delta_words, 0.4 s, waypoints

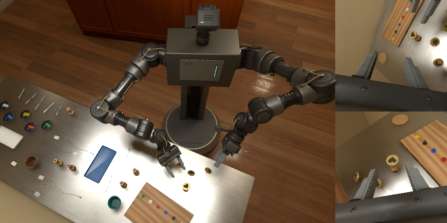R 2 1125 261, 45 60 -66, -82 -1 -57, 56. L 173 977 269, -52 63 -58, 16 74 66, 54. Base. Camera 1275, -4 88 47, 100 4 0

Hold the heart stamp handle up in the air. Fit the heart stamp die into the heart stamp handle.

R left 4 up 16 away 6 tipaway 0 L right 0 B500500500
